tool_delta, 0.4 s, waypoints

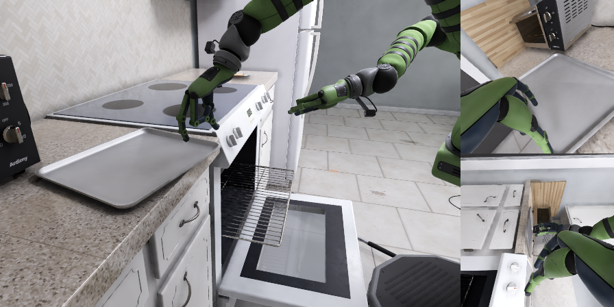R 195 235 842, -75 50 43, -60 -25 -76, 19, tips 16 16 147, 15 65 143, 6 35 80. L -67 233 665, -8 99 9, 65 -2 76, 55, tips 15 8 143, 15 -91 144, 6 -33 81. Camera 1215, 0 40 91, 100 0 0

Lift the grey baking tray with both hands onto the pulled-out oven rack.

R522544515488493483498t499500499m500499500 L498477520505502478500t500501500i500500500m500500501
